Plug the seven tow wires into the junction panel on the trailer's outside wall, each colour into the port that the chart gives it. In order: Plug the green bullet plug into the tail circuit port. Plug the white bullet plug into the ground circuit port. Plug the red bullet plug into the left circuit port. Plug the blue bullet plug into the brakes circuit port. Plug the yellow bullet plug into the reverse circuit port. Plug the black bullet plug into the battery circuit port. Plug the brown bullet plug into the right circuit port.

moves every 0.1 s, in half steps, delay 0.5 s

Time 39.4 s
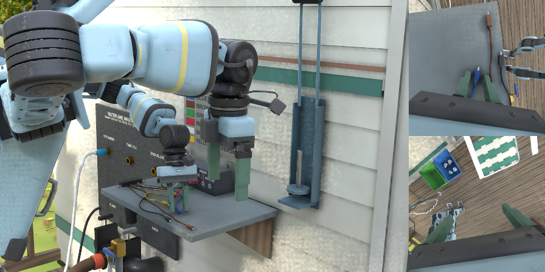C513 R506573475500600500536500407110e443513429 L479639621508595471404500473029e422556685

hold
hold
L500496500
L499474502500498500500
L499450506500494500500
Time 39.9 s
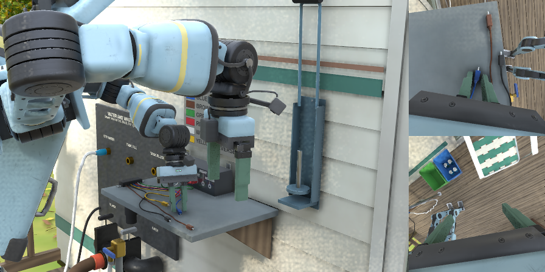C513 R506573475500600500536500407110e443513429 L479640621508595471404500473010e422556685

L499436517500478500500
L497434530500460500500
L495444544500450500500e460464530
L492456556500446500500e454468529
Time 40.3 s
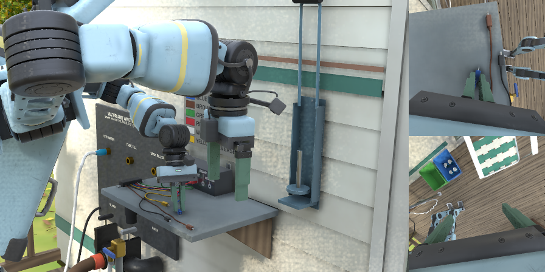C513 R506573475500600500536500407110e443513429 L479639621508595471404500473010e422556685

L491466564500446500500
L492474567500448500500
L490484570500448500500
L491486573500448500500
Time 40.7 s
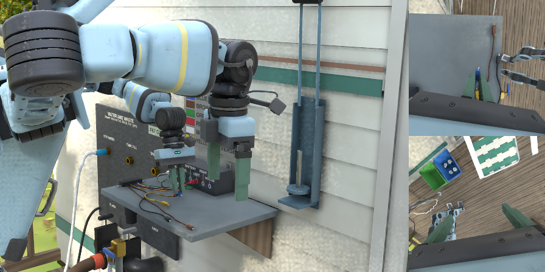C513 R506573475500600500536500407110e443513429 L478624628515595475414500449010e414548691

L489488572500448500500
L489490572502446501500e458490516
L489490572502446501500e461490513
L488488574500448500500e463494509
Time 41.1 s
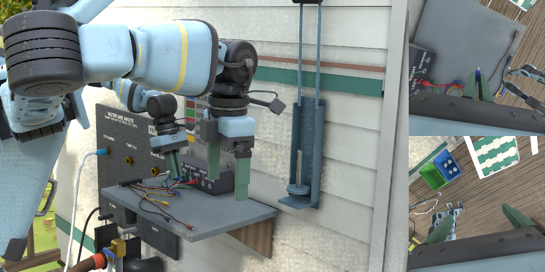C513 R506573475500600500536500407110e443513429 L476618642524595482441500419010e403544697

L488488574501448498500
L487494573502448501500
L487502573502448501500
L488504574500446500500
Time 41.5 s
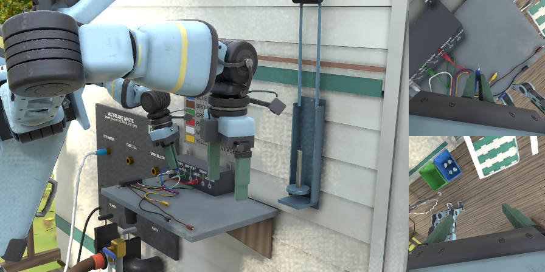C513 R506573475500600500536500407110e443513430 L473616658529596493477500403010e393543700

L489516572500446500500
L492530565500448500500
L494550557502452501500e507512499
L498564548503458499500e517516497
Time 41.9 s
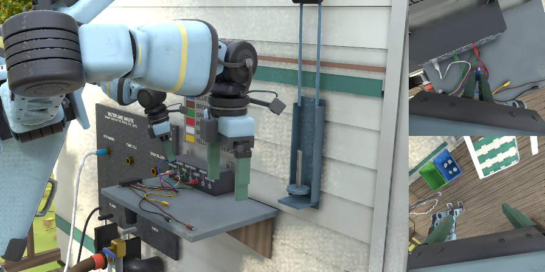C513 R506573475500600500536500407110e443513429 L471614672529596503511500401010e387543701

L500566529501474498500e517520497
L501556512e517516497
L503536503e512512497
L503520499
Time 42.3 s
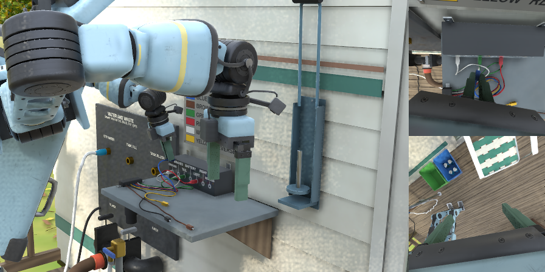C513 R506573475500600500536500407110e443513429 L469621688525596515553500415010e384546702

hold
L500504500
hold
hold
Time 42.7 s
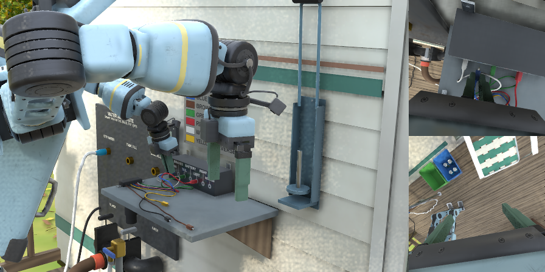C513 R506573475500600500536500407110e443513430 L469633692523596518562500422010e388549701

hold
L507500503
L512500508
L513500510
L513500510
L513500510
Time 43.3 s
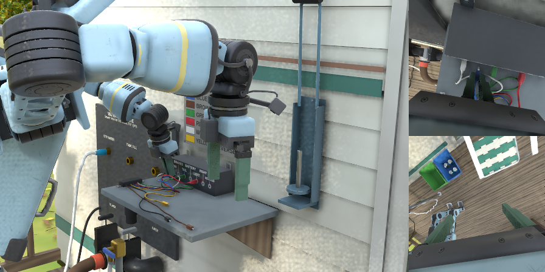C513 R506573475500600500536500407110e443513429 L469634692523595518562500422010e388550701

L518498513
L523500517
L526500521
L528500521
